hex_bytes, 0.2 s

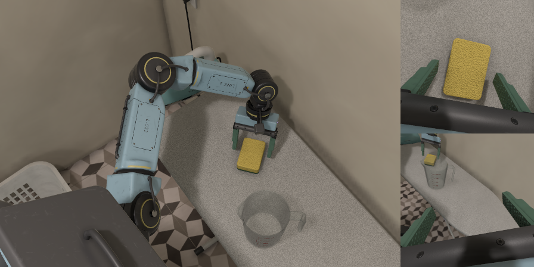R 101 956 25, 34 45 83, 89 -43 -13, 110. L 64 1238 628, -12 91 -41, -96 0 29, 90. Camera 2163, -6 87 48, 100 7 0

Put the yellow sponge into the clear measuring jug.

8008008008008008000007D87F986D8008008002DA
